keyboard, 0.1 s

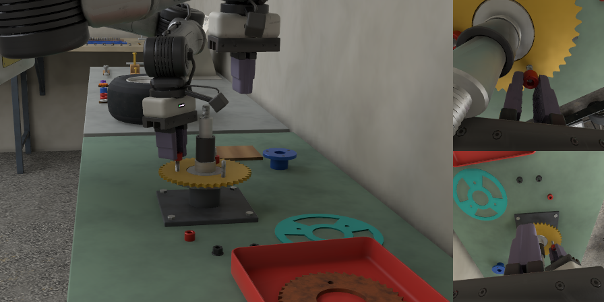R 27 146 907, 0 100 0, -95 0 -30, 0. L -93 305 1095, 6 100 -4, -56 0 -83, 17. Base. Camera 418, 1 27 96, 100 -3 0

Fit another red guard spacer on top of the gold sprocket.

L> f3 x8
